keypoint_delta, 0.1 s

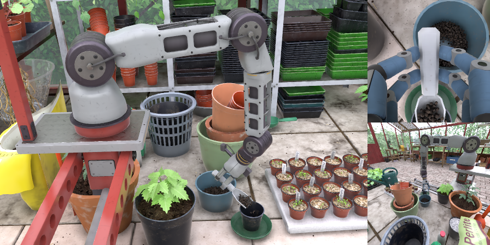R 110 829 1106, -41 84 34, 62 -1 78, 19, tips 19 -17 146, 18 19 146, -18 18 146, -18 -17 146. Base. Camera 1200, -2 46 89, 100 5 0

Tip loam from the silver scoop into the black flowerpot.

R518500485490482528472482504t500527486i500461478m500463479r500536479 B500500500
